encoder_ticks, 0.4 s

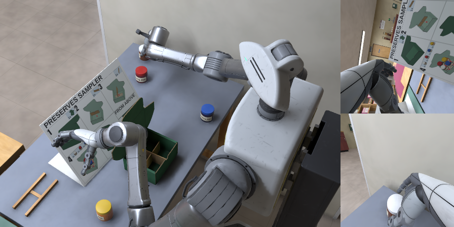R joints 42 31 -18 40 3 -49 99, 819 -558 63, 45 12 -88, 26 -97 0, 46, tips 12 8 134, 16 94 136, 7 47 80, -11 43 71. L joints 23 13 -34 119 -29 -97 7, 603 199 232, 30 58 -76, -95 24 -19, 104, tips 8 16 130, 25 -119 131, 6 -119 132, -11 -120 128. Torso joints 771. Base. Camera -71 706 1354, 33 -56 -76, -86 -51 0
2526,2402,1847,2500,2077,1493,3171,46,12,8,134,16,94,136,7,47,80,-11,43,71,2306,2196,1658,3398,1716,950,2126,104,8,16,130,25,-119,131,6,-119,132,-11,-120,128,771,0,0,2048

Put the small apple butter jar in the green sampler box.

2526,2402,1845,2497,2075,1495,3175,40,13,13,134,16,88,136,7,47,80,-11,43,71,2306,2196,1659,3398,1716,950,2126,104,8,15,130,25,-119,131,6,-119,132,-11,-120,128,771,0,0,2048
